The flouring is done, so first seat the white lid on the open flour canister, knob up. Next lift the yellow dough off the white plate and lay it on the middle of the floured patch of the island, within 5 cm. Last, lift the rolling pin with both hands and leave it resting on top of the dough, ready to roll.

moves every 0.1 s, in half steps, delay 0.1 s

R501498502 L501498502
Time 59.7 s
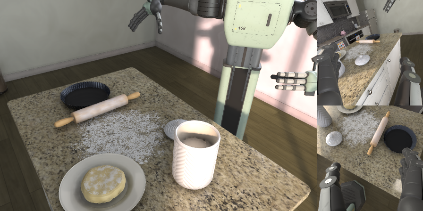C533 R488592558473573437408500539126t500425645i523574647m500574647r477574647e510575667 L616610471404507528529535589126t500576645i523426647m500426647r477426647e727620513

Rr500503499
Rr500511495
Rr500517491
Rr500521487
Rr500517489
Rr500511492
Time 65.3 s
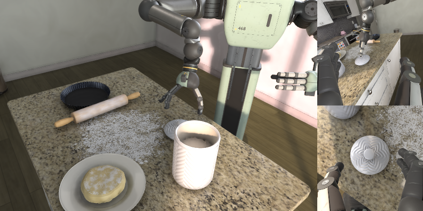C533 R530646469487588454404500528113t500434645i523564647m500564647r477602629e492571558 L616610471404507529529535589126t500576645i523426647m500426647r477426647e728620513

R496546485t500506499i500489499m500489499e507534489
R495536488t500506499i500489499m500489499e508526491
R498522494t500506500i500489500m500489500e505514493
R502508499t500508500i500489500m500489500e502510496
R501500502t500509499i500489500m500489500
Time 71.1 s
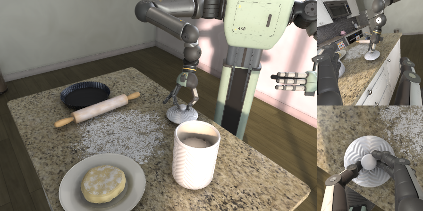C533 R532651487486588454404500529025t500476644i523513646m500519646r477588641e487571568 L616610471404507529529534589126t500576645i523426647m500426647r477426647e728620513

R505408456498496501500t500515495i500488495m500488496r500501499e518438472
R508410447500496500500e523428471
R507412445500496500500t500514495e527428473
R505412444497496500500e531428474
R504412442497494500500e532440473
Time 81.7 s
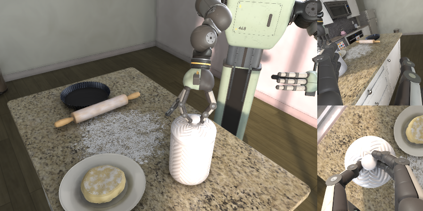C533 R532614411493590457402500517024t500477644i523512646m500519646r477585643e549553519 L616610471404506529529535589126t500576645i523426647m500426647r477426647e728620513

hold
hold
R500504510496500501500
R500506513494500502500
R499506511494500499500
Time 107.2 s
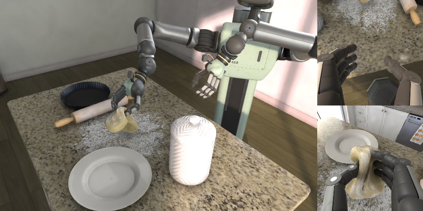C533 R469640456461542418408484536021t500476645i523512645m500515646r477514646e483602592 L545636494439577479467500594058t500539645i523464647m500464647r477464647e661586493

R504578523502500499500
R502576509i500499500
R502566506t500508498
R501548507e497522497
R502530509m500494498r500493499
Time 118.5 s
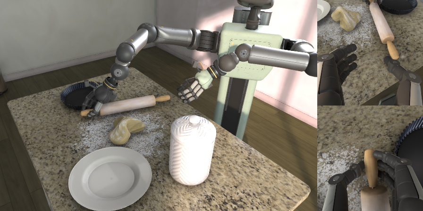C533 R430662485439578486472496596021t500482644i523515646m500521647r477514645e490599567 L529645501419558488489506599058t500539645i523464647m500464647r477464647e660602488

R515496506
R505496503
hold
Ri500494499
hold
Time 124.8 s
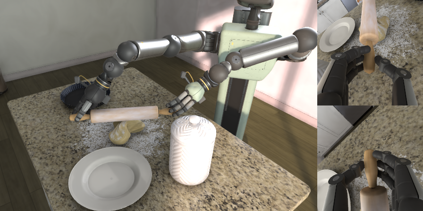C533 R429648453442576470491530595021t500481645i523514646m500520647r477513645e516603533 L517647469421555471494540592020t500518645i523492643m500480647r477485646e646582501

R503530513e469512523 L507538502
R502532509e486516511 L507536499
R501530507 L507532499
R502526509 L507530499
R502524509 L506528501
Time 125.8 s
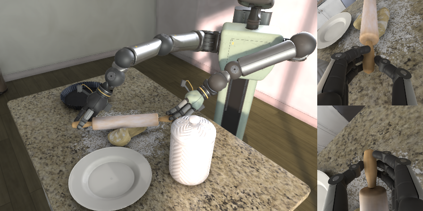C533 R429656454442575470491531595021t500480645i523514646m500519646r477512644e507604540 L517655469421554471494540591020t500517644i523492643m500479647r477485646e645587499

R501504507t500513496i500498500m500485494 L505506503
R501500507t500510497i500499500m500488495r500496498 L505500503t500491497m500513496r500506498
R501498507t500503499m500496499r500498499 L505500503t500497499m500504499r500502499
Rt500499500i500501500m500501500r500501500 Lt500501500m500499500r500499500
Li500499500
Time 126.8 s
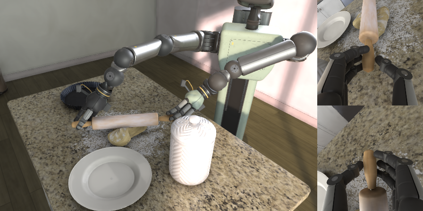C533 R428656454442576471492530595028t500477645i523517646m500523647r477515644e508604540 L518655469422555472495540592028t500520644i523489644m500475648r477482646e645586499

Rt500489500i500514501m500511500r500515502 Lt500513500i500482502m500491499r500487500
Ri500509500m500507500r500512501 Li500486502
Rt500496500 Li500491501m500498500r500494500
R505498506
hold
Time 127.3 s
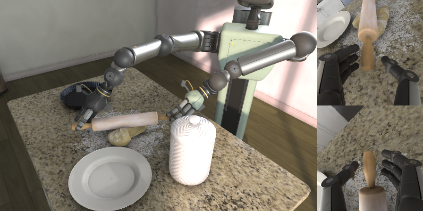C533 R428656454442576471492530595050t500466645i523533646m500533647r477532646e508604540 L518655469422555472495539592050t500534645i523468646m500466647r477468646e645586499

hold
hold
hold
R508478506 L507478502
R513456510 L512456505
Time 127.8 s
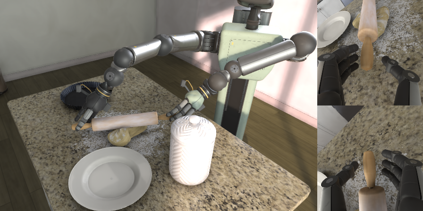C533 R428655454442576471492530595050t500466645i523533646m500533647r477533646e508603540 L518654469422555472495539592050t500534645i523468646m500467647r477468646e646585499

R521434513 L523434512
R527422520501498502500 L531428518501496502500
R532426526504486505500 L537430519509488505500
R534438529508476506500 L539442522518480509500
R531448531511472507500 L540452524518478509500
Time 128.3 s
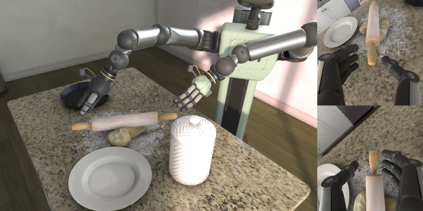C533 R434638459442575468484528595050t500466645i523533646m500533647r477533646e504594547 L525638472422555469488535593050t500534645i523468646m500467647r477468646e653576501

R533454527511472507500 L541460521518478509500
R529464523507478505500 L534468516514482507500
R521474516505484503500 L523476512509488505500
R512486508 L514488507
L505496503503498500500
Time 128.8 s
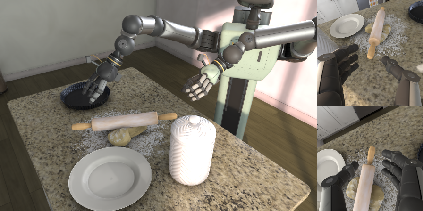C533 R440629464445575462464519591050t500466645i523533646m500533647r477533646e497588561 L533629477424554464471522593050t500534645i523468646m500467647r477468646e662570502

hold
hold
hold
hold
R504496505
L503498503
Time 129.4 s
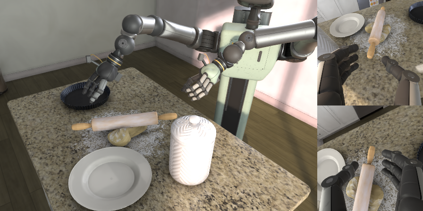C533 R440629464445575463464519591050t500466645i523533646m500533647r477533646e497588561 L533629477424554464470521593050t500534645i523468646m500467647r477468646e661570502

hold
hold
hold
hold
hold
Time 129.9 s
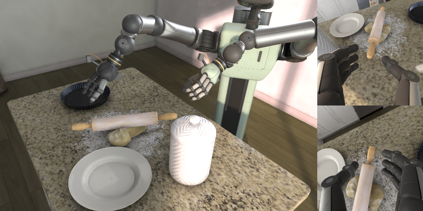C533 R440629464445575463464520591050t500466645i523533646m500533647r477533646e497588562 L533630477424554464470521593050t500534645i523468646m500467647r477468646e661570502

R503498503
hold
hold
hold
hold
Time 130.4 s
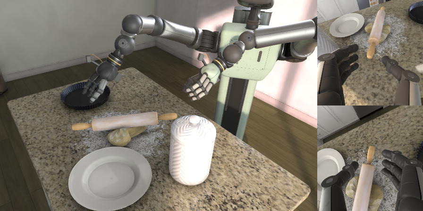C533 R440629464445575463464520591050t500466645i523533646m500533647r477533646e497588562 L533630477424554464470521593050t500534645i523468646m500467647r477468646e661570502

done
